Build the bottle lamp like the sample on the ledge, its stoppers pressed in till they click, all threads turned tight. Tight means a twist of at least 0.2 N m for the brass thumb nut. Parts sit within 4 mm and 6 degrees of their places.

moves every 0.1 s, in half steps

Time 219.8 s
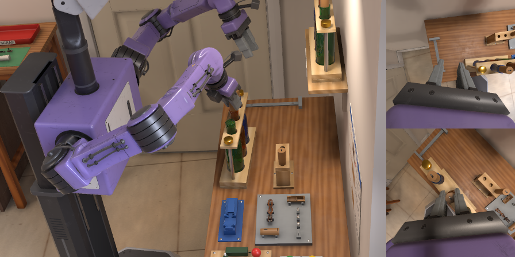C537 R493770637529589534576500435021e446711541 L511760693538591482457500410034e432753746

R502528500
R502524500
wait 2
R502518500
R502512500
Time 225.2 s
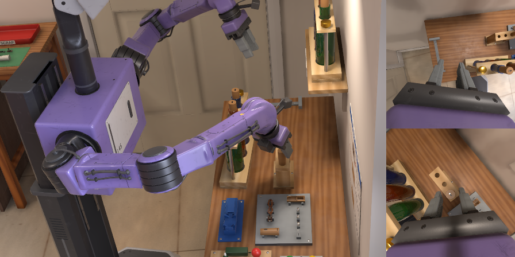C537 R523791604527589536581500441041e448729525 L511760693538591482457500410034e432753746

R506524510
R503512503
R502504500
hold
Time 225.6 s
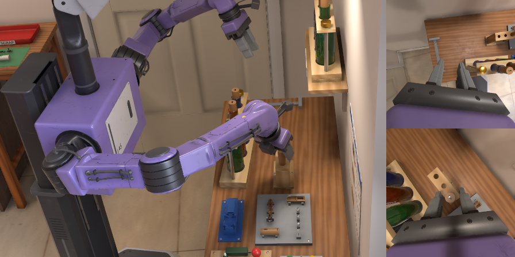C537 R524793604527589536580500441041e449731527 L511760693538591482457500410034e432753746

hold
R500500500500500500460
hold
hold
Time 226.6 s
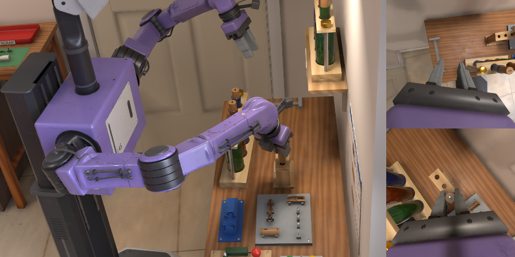C537 R524789604527589536580500441021e449729527 L511760693538591482457500410034e432753746

R500406500
R498404500
R498424500
R500450502
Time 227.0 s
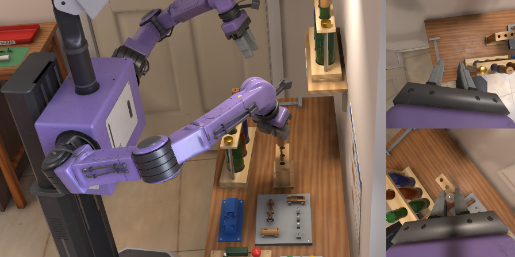C537 R523774604527589536580500441021e447723527 L511760693538591482457500410034e432753746

R500476500
R500490500
hold
hold
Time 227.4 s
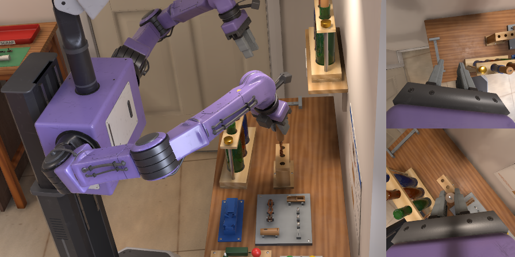C537 R524771605527589536580500441021e447722528 L511760693538591482457500410034e432753746

R500500500
hold
R498496501
R493486502500502500500
R481466510
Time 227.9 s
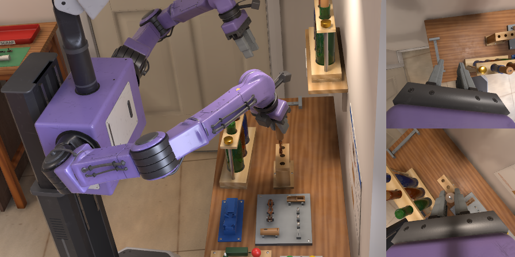C537 R523769605527589536580500440021e447721528 L511760693538591482457500410034e432753746

R465442518500504500500
R443426529500504500500
R424416539500506500500
R410420545500506500500
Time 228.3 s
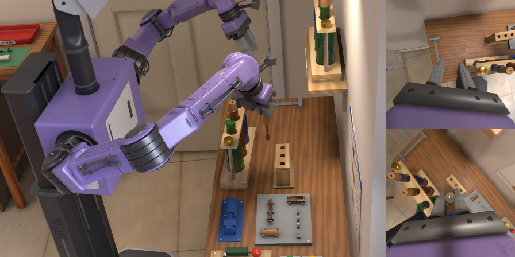C537 R513757610528589535578499438021e443715527 L511760693538591482457500410034e432753746

R400426551500506502500
R398436551500506502500
R401448549e467452508
R417464541500504500500
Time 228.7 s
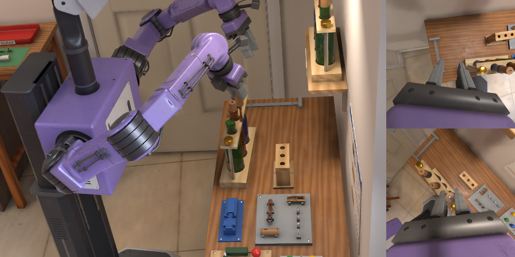C537 R496746619529589534576499435021e437706528 L511760693538591482457500410034e432753746

R441484528
R467498516
R486504507
R497504503
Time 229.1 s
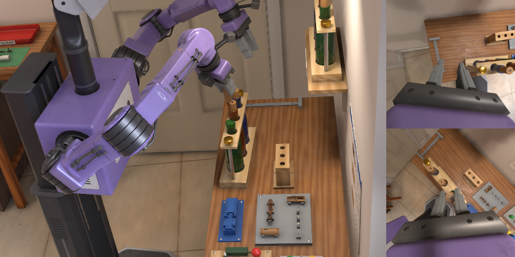C537 R490745622530589534576500434021e435703529 L511760693538591482457500410034e432753746

hold
hold
hold
R500506500
R500516500
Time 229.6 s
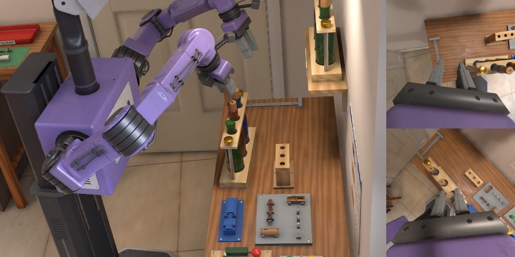C537 R490746622530589534576500435021e435703529 L511760693538591482457500410034e432753746

R502536500500500502500
R502552500
R502568500
R502576500
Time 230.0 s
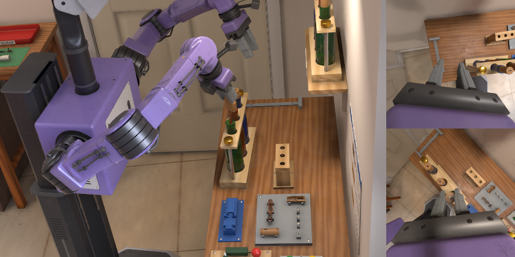C537 R490754622529590533576500435021e437705528 L511760693538591482457500410034e432753746

R500570500
R500558500
R500544500
R500542500
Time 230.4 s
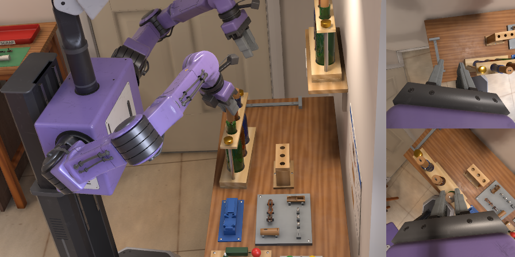C537 R490763622529590534576500435021e439709528 L511760693538591482457500410034e432753746

R502548500
R503550503
R501546502
R502542500498500501500
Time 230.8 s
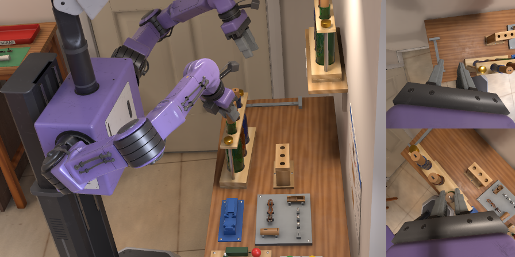C537 R490769622529589534576500435021e441711527 L511760693538591482457500410034e432753746

R502534500
R502526500
hold
hold
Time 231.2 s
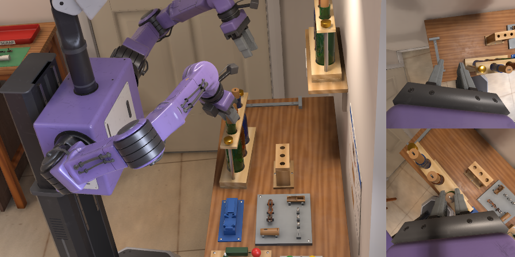C537 R490770622530589534576499435021e441711527 L511760693538591482457500410034e432753746

R504520501
R502514500
R502504500
R502496500
R500492500
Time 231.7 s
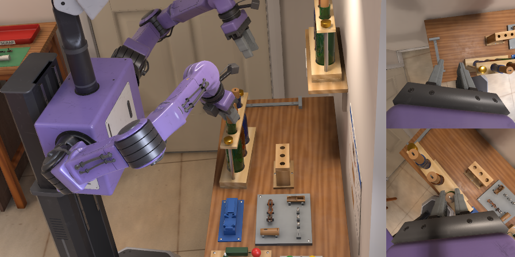C537 R491770622530589534576500435021e441711527 L511760693538591482457500410034e432753746

R498490500
R498490500
hold
hold
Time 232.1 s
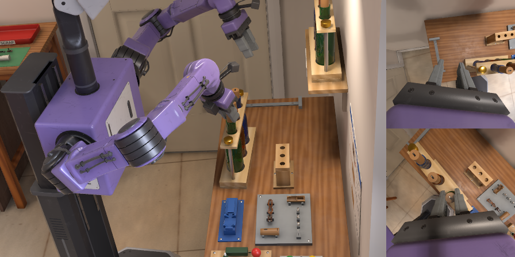C537 R490769622529590533576499435021e441710528 L511760693538591482457500410034e432753746

hold
R500502500
R500506500
R500508500
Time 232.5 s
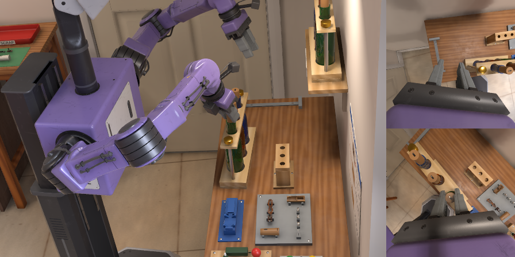C537 R490769622529590533576500435021e441711528 L511760693538591482457500410034e432753746

R500508500500500500517
hold
hold
hold
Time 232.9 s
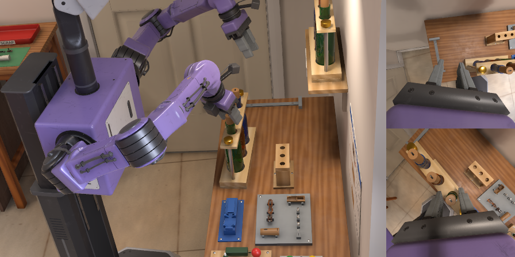C537 R491770622529590533576500434038e441711528 L511760693538591482457500410034e432753746

hold
R498492500
R499482498
R497460495
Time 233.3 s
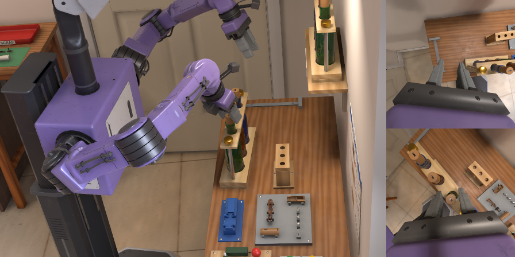C537 R490769622529590533576500435038e441710528 L511760693538591482457500410034e432753746

R496442491500502500500
R494434482500506500500
R493438471500512500500
R495458453500522500500
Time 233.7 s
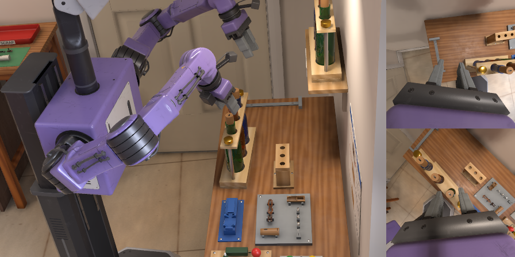C537 R489758619531590532572500431038e437707526 L511760693538591482457500410034e432753746

R497478437500532502500
R499496423500538502500
R501506416500542502500
R499510413500544500500
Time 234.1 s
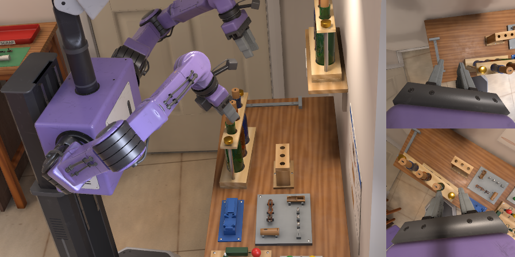C537 R489757606536590524555500417038e431705519 L511760693538591482457500410034e432753746

R499512413500544500500
R497512415500544502500
R499514415500544502500e458492469
R499512415498544501500e460494471
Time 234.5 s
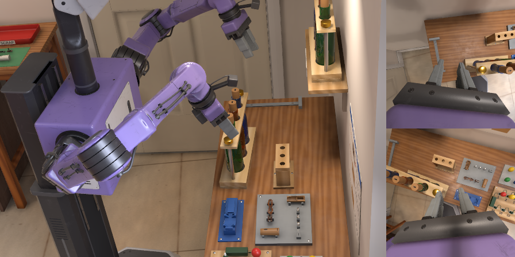C537 R489759591541590514531501405038e424705512 L511760693538591482457500410034e432753746

R498512417498542501500e461496474
R498510427500536502500
R499508440500530502500
R498506460500520502500
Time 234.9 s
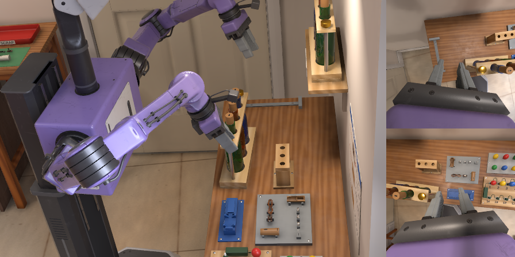C537 R489761579542591505511501401038e418705508 L511760693538591482457500410034e432753746

R500502477498512500500
hold
hold
hold
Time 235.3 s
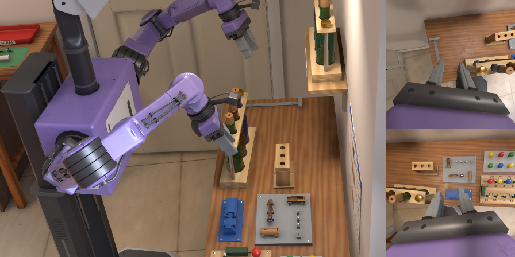C537 R489761577543590503507500400038e416704507 L511760693538591482457500410034e432753746

hold
hold
hold
hold
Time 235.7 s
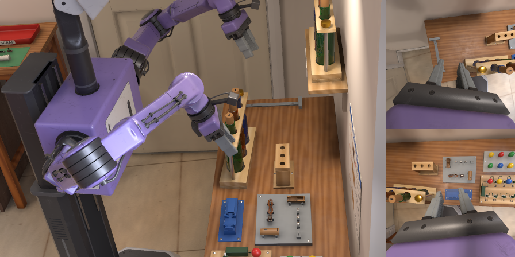C537 R489761577543590503507500400038e416704507 L511760693538591482457500410034e432753746

hold
hold
hold
hold
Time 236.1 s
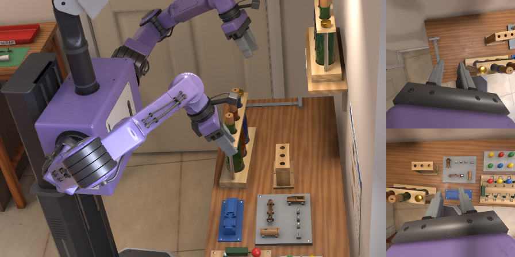C537 R489761577543590503507500400038e416704507 L511760693538591482457500410034e432753746

done
